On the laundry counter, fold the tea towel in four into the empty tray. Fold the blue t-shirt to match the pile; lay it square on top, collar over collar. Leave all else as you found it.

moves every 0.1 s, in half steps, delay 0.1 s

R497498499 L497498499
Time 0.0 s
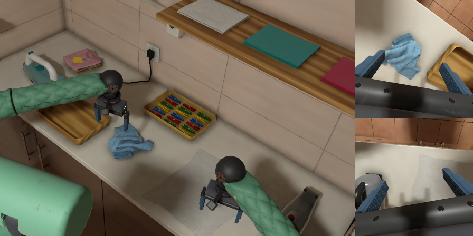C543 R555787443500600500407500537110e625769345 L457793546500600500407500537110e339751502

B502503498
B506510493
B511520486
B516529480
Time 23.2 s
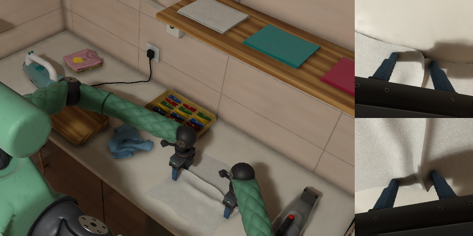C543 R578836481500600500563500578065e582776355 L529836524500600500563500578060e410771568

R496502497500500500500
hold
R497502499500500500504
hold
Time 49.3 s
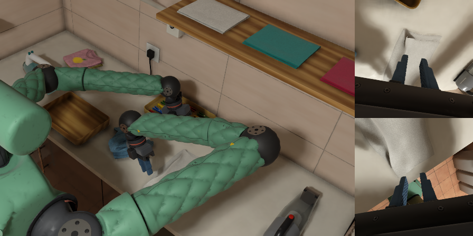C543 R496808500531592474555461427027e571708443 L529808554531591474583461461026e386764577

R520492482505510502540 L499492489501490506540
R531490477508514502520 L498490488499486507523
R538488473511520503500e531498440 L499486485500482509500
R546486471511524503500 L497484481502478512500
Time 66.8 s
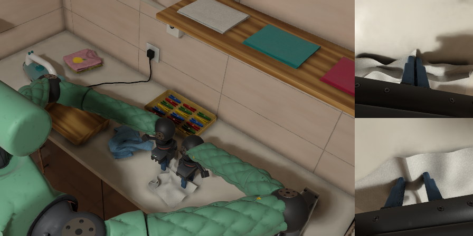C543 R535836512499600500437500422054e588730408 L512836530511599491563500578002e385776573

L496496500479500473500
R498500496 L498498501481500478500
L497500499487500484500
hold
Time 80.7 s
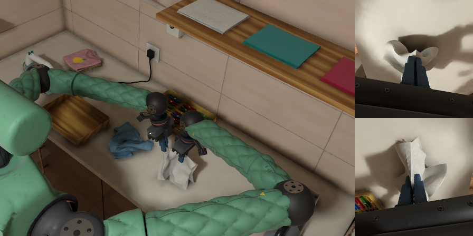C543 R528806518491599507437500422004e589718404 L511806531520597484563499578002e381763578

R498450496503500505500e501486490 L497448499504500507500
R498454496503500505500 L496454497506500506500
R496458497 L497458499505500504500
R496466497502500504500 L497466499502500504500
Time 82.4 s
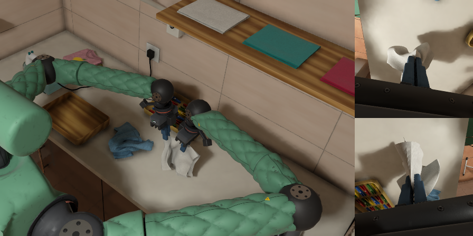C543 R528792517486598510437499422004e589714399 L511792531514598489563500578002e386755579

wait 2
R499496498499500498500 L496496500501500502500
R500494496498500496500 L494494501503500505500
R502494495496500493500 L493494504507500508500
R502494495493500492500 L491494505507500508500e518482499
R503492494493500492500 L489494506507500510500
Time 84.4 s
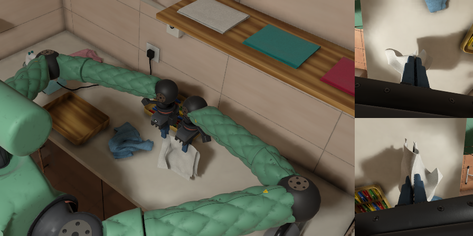C543 R530791516495600503437500422004e588710403 L510790532504600497563500578002e391749579

hold
B500501500
B502508500
B506520499
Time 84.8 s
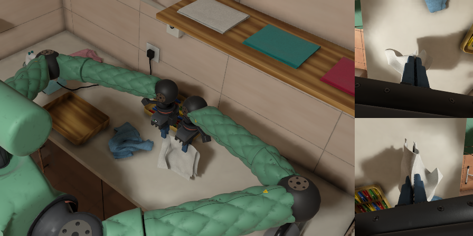C543 R529790516495600504437500422004e587710404 L509790533504600498563499578002e390749581

B510532497
B513542496
B514544497
L493498504501498502500 B512541498
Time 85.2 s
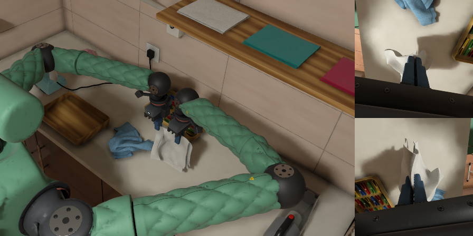C543 R519791531495600503436499423004e577710418 L499790548504600497564500577002e380749595

B509531498
B505518499
hold
hold
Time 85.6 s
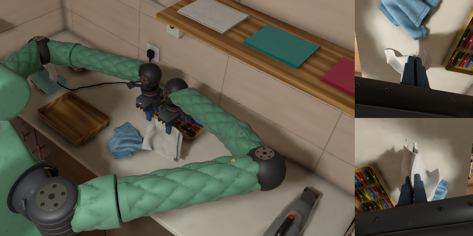C543 R514791538495600503436499423004e572710422 L495790554504600497564500577002e378749602

R505496493 L499498498
hold
hold
hold
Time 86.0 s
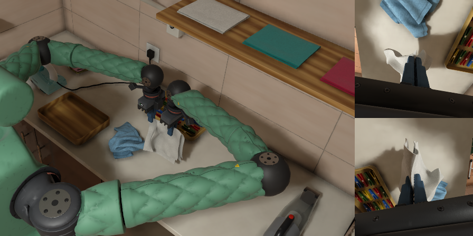C543 R515791537495600504436499423004e572710424 L495790554504600497564500577002e377749603

hold
hold
hold
R500498496500500500500 L498496496500500500500
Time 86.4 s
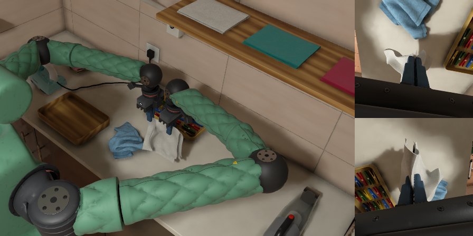C543 R515790537495600504436500423004e572710423 L495790554504600497564500577002e377749603

R497498499 L497498499
hold
hold
hold
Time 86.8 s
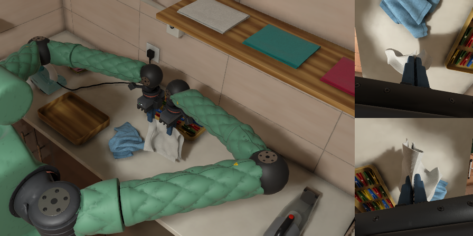C543 R515791537495600504436499423004e572710424 L495790554504600497564500577002e377749603

hold
hold
hold
hold
hold
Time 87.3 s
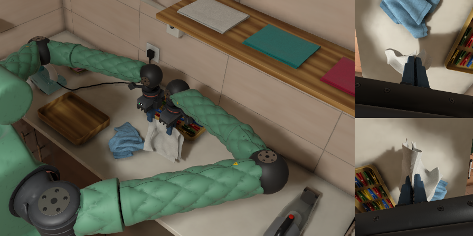C543 R515791537495600504436499423004e572710424 L495790553504600497564500577002e377749603

hold
hold
hold
hold
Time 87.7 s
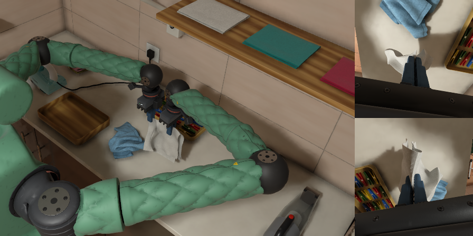C543 R515791537495600504436499423004e572710424 L495790553504600497564500577002e377749603

R497496499500498500500 L494496501
L491496500500496500500
R494494501499494498500 L488496499501492502500
R492492502499490498500 L483496498501490502500
R490492503500486500500 L478494496501488502500
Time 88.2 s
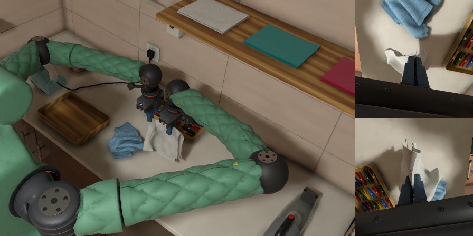C543 R514790537495600503439499421004e572710425 L494790553504600497561500579002e376749603

R487492505500484500500 L475492495501484502500
R483490507501480497500 L471490493501480502500
R480488509501478497500 L466490491501478502500
R478488510499474498500 L463490490501474502500
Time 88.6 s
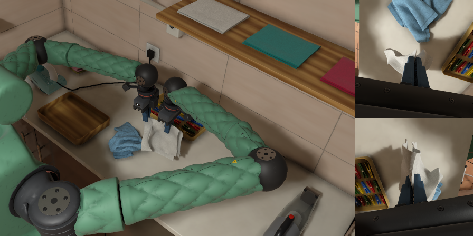C543 R511789539495600503450500413004e571710427 L489789552504600498550500587002e372749604

R474488512500470500500 L460490490501470502500
R471488513500468500500 L458490489501468502500
R468488513499466498500e490498537 L456488485501466502500
R468488513499466498500e488498541 L457490484500466500500
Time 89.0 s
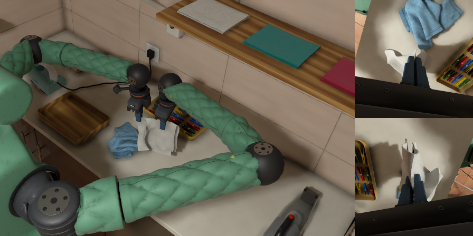C543 R506787542494600502471500404004e569709433 L481787549504600499529500596002e367749604

R466490514500466500500e488504541 L457492484500466500500
R465492515500466500500 L459494483499466503500
R465492515502464499500 L459494483499466503500
R465494515502466499500 L461496482501466502500
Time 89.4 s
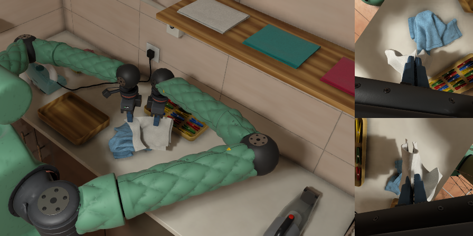C543 R499786545494600500496500400004e567708440 L473786546504600500504500600002e361750605

R465496515500466500500 L463496482500466500500
R462498514500466500500 L464498483498466501500e482502501
R460500515500466500500 L464500483499466503500
R460500515502466499500 L465500482501466502500
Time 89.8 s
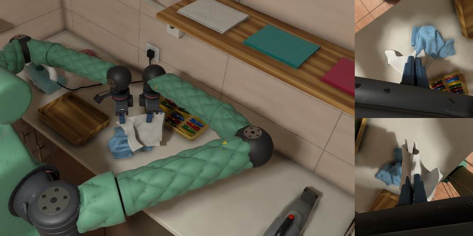C543 R491786548494600498522500402004e564709448 L466786543504600501478500598002e357750606

R459500513502464499500 L468502483500466500500
R458502511500464500500e481506544 L470504482498466501500
R457504514500466500500 L470506482498466501500
R457506512502466499500 L471506484500466500500
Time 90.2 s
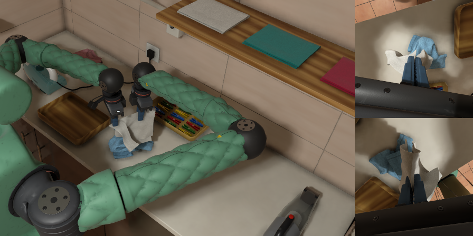C543 R482787551495600497546500411004e561710456 L459787540503600502454500589002e353752605

R456506510502466499500 L471508484500466500500
R455504509500466500500 L472506481499466503500
R452506508500466500500 L473506480499468503500
R456510510500470500500 L477510487498470501500
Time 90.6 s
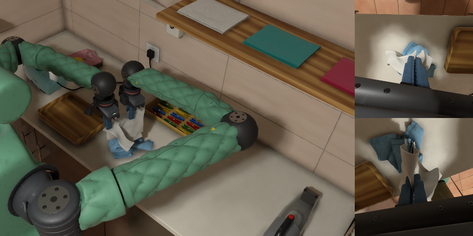C543 R472789554496600496567499426004e556711465 L453789537502600503432500574002e350754605

R462514514500476500500 L479514495497476499500
R468522517499486498500 L481522503498486496500
R475530516498494496500 L483530507498496496500
R479534516497498495500 L482536510496500497500
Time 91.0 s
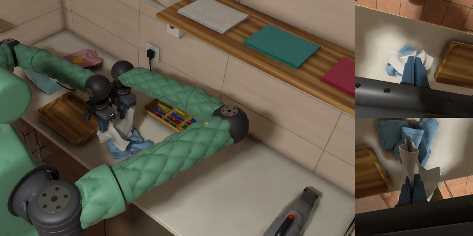C543 R464794558498600494578498437004e551714473 L448793537504600502422502563002e342758604

R483534514 L481538510496500497500
R487534509501500497500 L482536510496500497500
R488532507500500496500e482516526 L484532509496502497500
R491526505 L488526507
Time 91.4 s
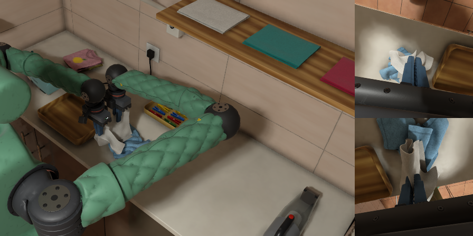C543 R460802561500600492578495437004e547718479 L444802540506600499422505562002e333761603

R493520504499500498500 L488522504499500498500
R496514502 L492516502e482502496
R498506501 L496508500
R501500497
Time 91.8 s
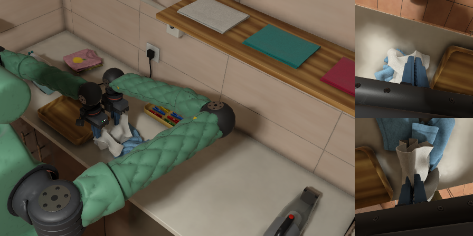C543 R458806562502600491578493437004e545719482 L442806542507600499422507562002e329762602

hold
hold
hold
hold
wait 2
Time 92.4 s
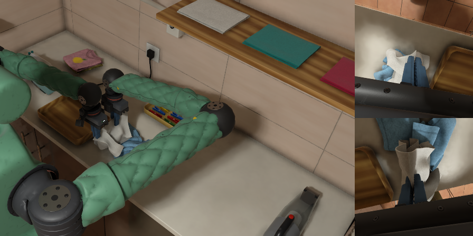C543 R458807562502600491578493437004e545719482 L442807542507600499422507562002e329762602

hold
R501496497e499518503
Re504536498
Re504550498
Re504556498 Le500500500
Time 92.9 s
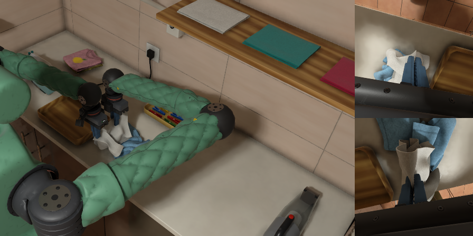C543 R458807562502600491578493437004e546725481 L442807542508600499422507562002e329763602

Re500546500
L498500496
R497498499
R495498503499500498500 L496500500499502498500
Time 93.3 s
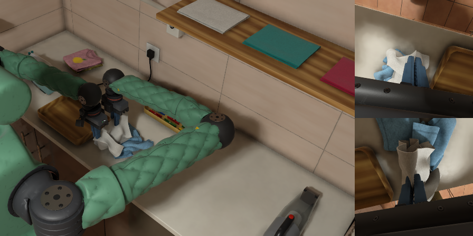C543 R458807562502600491578493437004e546730480 L442807542507600499422507562002e328762602

R493502504498500496500 L492502502496502497500
R491502505498500496500 L489504506496500497500
R489504508497500495500 L488504507496500497500
R488506511497500495500 L486506508495502496500
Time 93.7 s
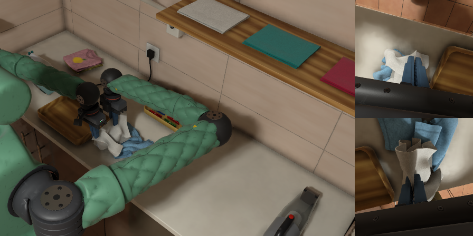C543 R457808564504599489577490437004e543730484 L440808544509599497422509562002e323763601

R484506513497500495500 L483508511494502494500
R483506514496500493500 L480510513494500494500
R477508517495500491500 L478510514493500492500
R476510518493500492500e451492549 L475510516493500492500
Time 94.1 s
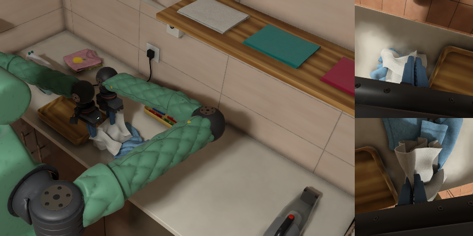C543 R453810567508599486577485438004e537730491 L436810547514599493423515562002e312762599

R474510519493500492500 L472510520493500492500
R473508521495500491500 L472510520493502492500e438486481
R473508521495500491500 L472510520493502492500
R473506521495500491500 L472510520493500492500
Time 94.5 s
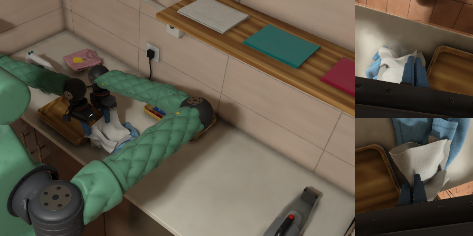C543 R447813572514597481575477439004e528728500 L430813552520597488424523561002e298759595

R472508520493500492500 L470510521493500492500
R471506522493498492500 L470508521493500492500
R471508522495498491500 L470508521493500492500
R471510522496500493500 L470510521494502494500
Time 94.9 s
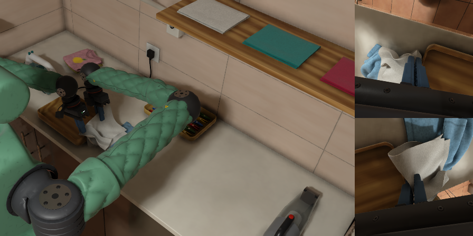C543 R440815577520595476574469441004e517729507 L424815557526595484426530560002e288757591

R507492492501500502500 L501498497500500500500
hold
hold
L499504503
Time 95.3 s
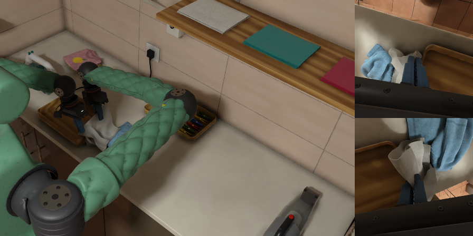C543 R440815577520595476575469441004e518729507 L424815556526595485425530560002e287757591

hold
R501496497500500500500 L501496497500500500500
hold
L501498497
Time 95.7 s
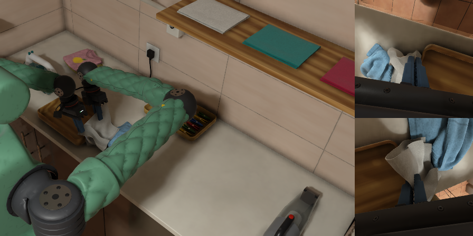C543 R440815577520595475574469441004e518729507 L424815557526595485425530559002e287757591

hold
R501498497
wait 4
R501496497
R503496496 L503498496 B500500501
R505496497 L505498497500502500500 B499499503
